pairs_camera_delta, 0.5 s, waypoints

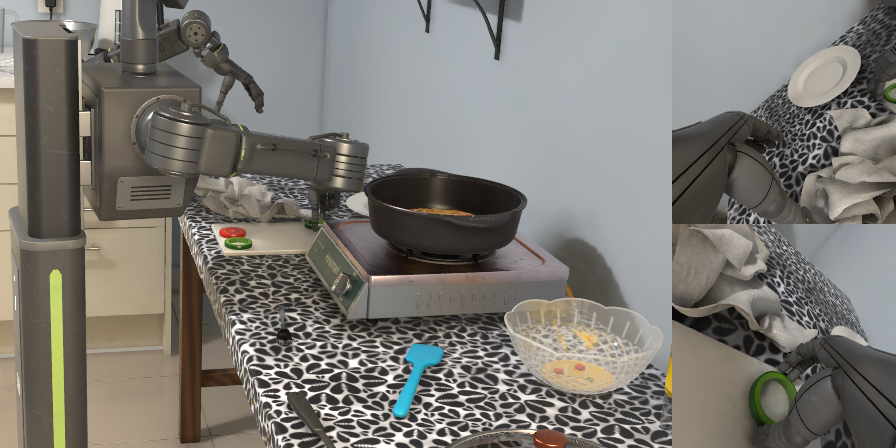R -40 -5 2295, -5 95 29, 9 -29 95, 58, tips 13 4 104, 20 75 105, 5 74 105, -9 34 55, -18 33 49. L -218 -256 2390, -5 96 29, -93 6 -37, 81, tips 13 10 103, 18 -89 104, 3 -90 105, -11 -90 102, -24 -88 86. Base. Camera 682, 5 -96 -29

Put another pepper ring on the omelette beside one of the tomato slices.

R: position x=+0 y=-1 z=+0 rotation rx=-0.1 ry=+0.9 rz=+0.4 grip=-25 thumb thumb_x=+0 thumb_y=+10 thumb_z=+0 index index_x=-1 index_y=-8 index_z=+0 middle middle_x=+0 middle_y=-8 middle_z=+0 ring ring_x=+0 ring_y=+0 ring_z=-2 little little_x=+0 little_y=+0 little_z=+0 | L: position x=+0 y=+0 z=+0 | base forward=+0 left=+0 turn_left=+0.0
